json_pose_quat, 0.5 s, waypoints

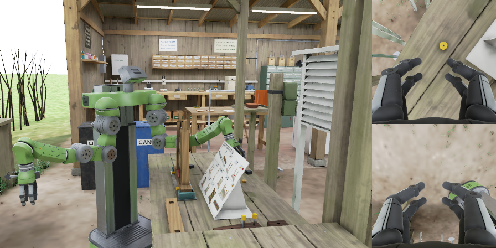R 140 -676 765, 1 0 -100, -85 53 -1, 34, tips 19 -25 147, 18 25 147, -18 24 146, -18 -25 147. L 622 366 809, 37 7 -93, -14 -98 -13, 50, tips 18 33 147, 18 -33 146, -18 -33 146, -18 33 146. Base. Camera 1528 -1188 1364, -64 75 -18, 76 65 1
{"right": {"position": [0.140, -0.676, 0.765], "rotation": [0.005, -0.484, 0.875, 0.000], "gripper": 0.034, "thumb": [0.019, -0.025, 0.147], "index": [0.018, 0.025, 0.147], "middle": [-0.018, 0.024, 0.146], "ring": [-0.018, -0.025, 0.147]}, "left": {"position": [0.622, 0.366, 0.809], "rotation": [0.052, -0.978, 0.080, -0.186], "gripper": 0.050, "thumb": [0.018, 0.033, 0.147], "index": [0.018, -0.033, 0.146], "middle": [-0.018, -0.033, 0.146], "ring": [-0.018, 0.033, 0.146]}, "base": [0.000, 0.000, 0.000]}

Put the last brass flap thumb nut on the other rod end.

{"right": {"middle": [-0.018, 0.025, 0.146], "ring": [-0.018, -0.024, 0.147]}, "left": {"position": [0.666, 0.346, 0.783], "rotation": [0.005, -0.999, 0.031, -0.026], "thumb": [0.018, 0.033, 0.146]}}
